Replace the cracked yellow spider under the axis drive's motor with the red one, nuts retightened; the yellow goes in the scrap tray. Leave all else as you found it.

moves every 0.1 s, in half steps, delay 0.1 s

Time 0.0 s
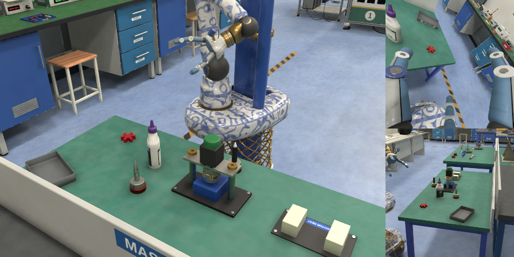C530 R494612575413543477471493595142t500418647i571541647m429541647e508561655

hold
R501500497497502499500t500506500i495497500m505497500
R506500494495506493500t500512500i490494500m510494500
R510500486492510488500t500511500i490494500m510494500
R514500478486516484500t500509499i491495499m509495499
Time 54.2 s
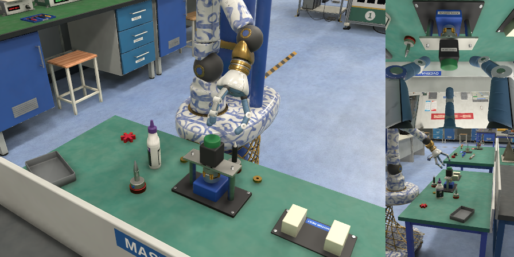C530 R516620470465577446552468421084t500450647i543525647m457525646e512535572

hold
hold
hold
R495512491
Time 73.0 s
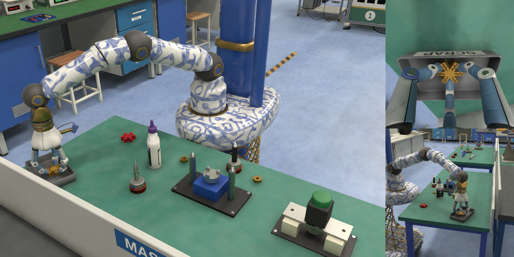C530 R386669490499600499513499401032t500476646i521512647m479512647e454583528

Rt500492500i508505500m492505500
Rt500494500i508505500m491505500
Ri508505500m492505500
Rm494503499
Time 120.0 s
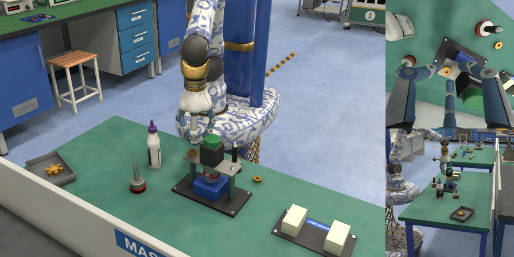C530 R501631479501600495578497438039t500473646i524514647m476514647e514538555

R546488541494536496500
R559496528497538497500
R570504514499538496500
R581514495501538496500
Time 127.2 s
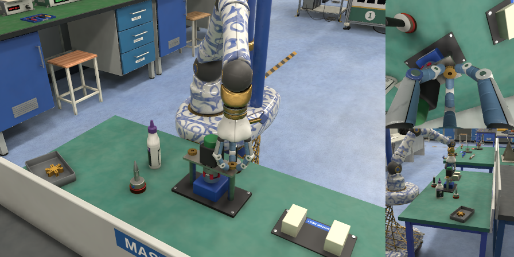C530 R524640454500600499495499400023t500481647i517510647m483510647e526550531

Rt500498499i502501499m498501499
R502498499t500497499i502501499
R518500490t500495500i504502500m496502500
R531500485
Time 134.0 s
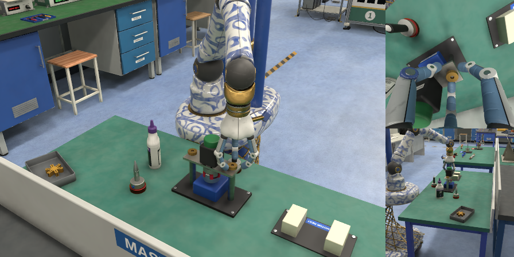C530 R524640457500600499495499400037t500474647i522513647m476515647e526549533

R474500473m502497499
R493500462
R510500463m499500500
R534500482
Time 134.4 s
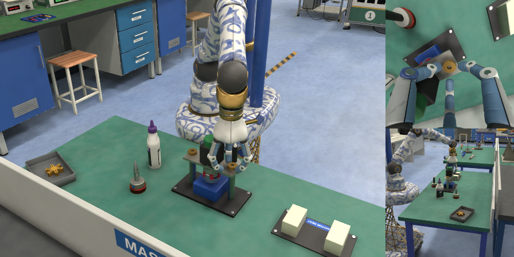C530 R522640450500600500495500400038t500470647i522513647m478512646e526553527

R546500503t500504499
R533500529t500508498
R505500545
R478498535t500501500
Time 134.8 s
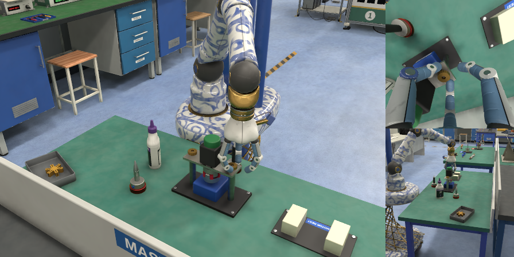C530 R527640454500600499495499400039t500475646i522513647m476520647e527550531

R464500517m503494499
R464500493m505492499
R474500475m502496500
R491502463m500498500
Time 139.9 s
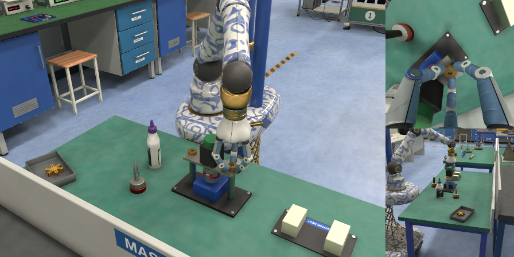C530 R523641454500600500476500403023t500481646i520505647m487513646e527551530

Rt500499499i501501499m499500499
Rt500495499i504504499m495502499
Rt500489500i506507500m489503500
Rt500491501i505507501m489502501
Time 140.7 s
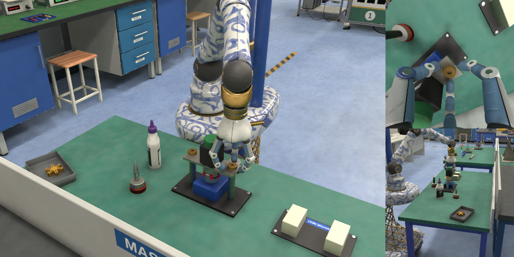C530 R524640453500600500476500403044t500470647i526515647m474516647e527551530

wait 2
R500494500500494500500
R500488500500488500500
R500480500500478500500
R501474502500472500500
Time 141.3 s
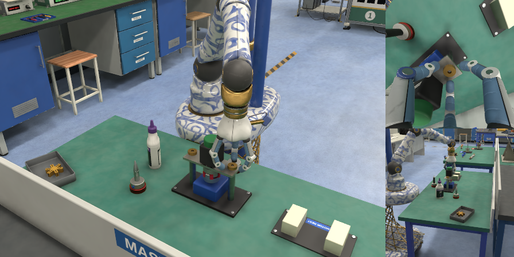C530 R524639453500600500482500402044t500470647i526515647m474516647e527550531

R505466507498470501500
R509462514493474505500
R515452531487480511500
R523442547480482515500
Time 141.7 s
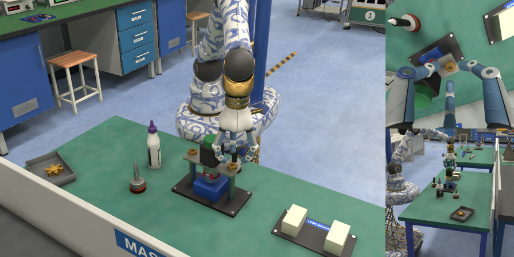C530 R525632455497600496501496400044t500470647i526515647m474516647e526546538

R523436555477482519500
R519434555475482519500
R514440548477484519500
R510450541481486517500
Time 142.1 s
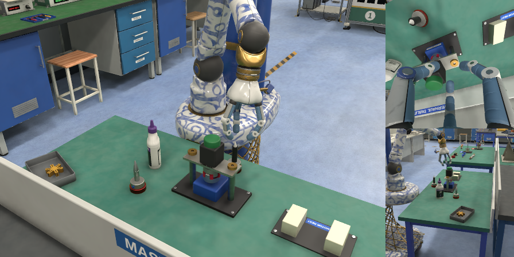C530 R529618466486597478516480403044t500470647i526515647m474516647e521537559

R508464529488490515500
R505476520493494509500
R503488509
hold
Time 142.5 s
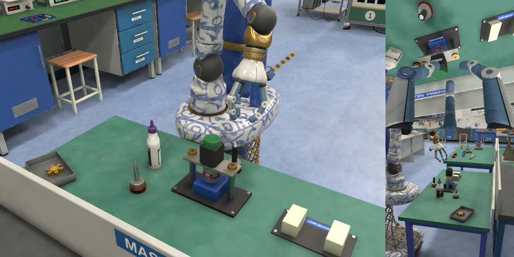C530 R530611471480593468524473407044t500470647i526515647m474516647e517536566

R499500498501500502500
hold
hold
hold
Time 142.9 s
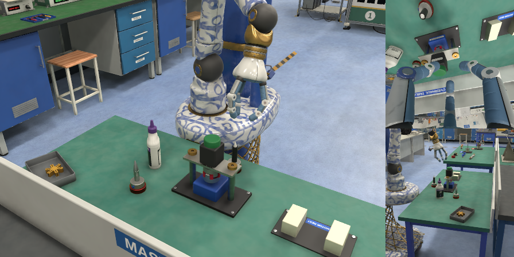C530 R530611471479593468524473407044t500470647i526515647m474516647e518536566

hold
hold
hold
hold
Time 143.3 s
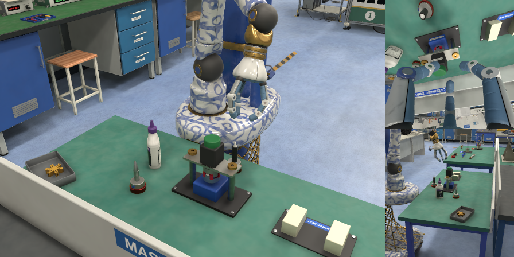C530 R530611471479593468524473407044t500470647i526515647m474516647e518536566

hold
hold
hold
hold
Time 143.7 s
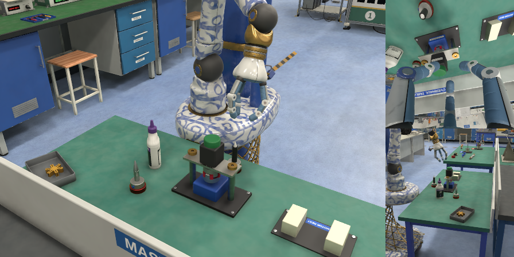C530 R530611471479593468524473407044t500470647i526515647m474516647e518536566

done
